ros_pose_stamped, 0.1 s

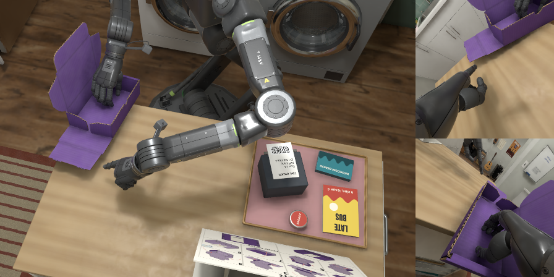R 370 128 838, 11 17 -98, 70 69 20, 37, tips 15 21 124, 21 74 125, 4 73 125, -12 75 122, -28 77 109. L 399 458 891, -16 13 -98, -78 60 21, 0, tips 31 -83 88, 27 -146 95, 5 -40 64, -10 -37 58, -21 -38 54. Base. Camera 463 942 1988, -24 -42 -87, -91 41 5
right_pose: {position: {x: 0.3703, y: 0.1277, z: 0.8380}, orientation: {x: 0.384, y: 0.918, z: 0.099, w: 0.018}}
right_gripper: {position: 0.0372}
right_thumb: {thumb_x: 0.0148, thumb_y: 0.0214, thumb_z: 0.1242}
right_index: {index_x: 0.0207, index_y: 0.0743, index_z: 0.1253}
right_middle: {middle_x: 0.0043, middle_y: 0.0729, middle_z: 0.1251}
right_ring: {ring_x: -0.0124, ring_y: 0.0748, ring_z: 0.1218}
right_little: {little_x: -0.0280, little_y: 0.0767, little_z: 0.1088}
left_pose: {position: {x: 0.3987, y: 0.4580, z: 0.8912}, orientation: {x: 0.439, y: -0.892, z: -0.094, w: 0.045}}
left_gripper: {position: 0.0000}
left_thumb: {thumb_x: 0.0315, thumb_y: -0.0828, thumb_z: 0.0875}
left_index: {index_x: 0.0270, index_y: -0.1457, index_z: 0.0946}
left_middle: {middle_x: 0.0051, middle_y: -0.0401, middle_z: 0.0642}
left_ring: {ring_x: -0.0101, ring_y: -0.0374, ring_z: 0.0583}
left_little: {little_x: -0.0210, little_y: -0.0377, little_z: 0.0542}
base: {forward: 0.0000, left: 0.0000, turn_left: 0.000}

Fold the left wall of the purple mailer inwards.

right_pose: {position: {x: 0.3683, y: 0.1265, z: 0.8269}, orientation: {x: 0.385, y: 0.918, z: 0.092, w: 0.017}}
right_gripper: {position: 0.0439}
right_thumb: {thumb_x: 0.0148, thumb_y: 0.0144, thumb_z: 0.1252}
right_index: {index_x: 0.0207, index_y: 0.0741, index_z: 0.1256}
right_middle: {middle_x: 0.0033, middle_y: 0.0730, middle_z: 0.1251}
right_ring: {ring_x: -0.0123, ring_y: 0.0743, ring_z: 0.1220}
left_pose: {position: {x: 0.4117, y: 0.4458, z: 0.8704}, orientation: {x: 0.440, y: -0.894, z: -0.082, w: 0.039}}
left_thumb: {thumb_x: 0.0314, thumb_y: -0.0828, thumb_z: 0.0875}
left_index: {index_x: 0.0270, index_y: -0.1455, index_z: 0.0953}
left_middle: {middle_x: 0.0051, middle_y: -0.0401, middle_z: 0.0641}
left_ring: {ring_x: -0.0102, ring_y: -0.0372, ring_z: 0.0584}
left_little: {little_x: -0.0203, little_y: -0.0372, little_z: 0.0547}
base: {forward: 0.0000, left: 0.0001, turn_left: 0.000}
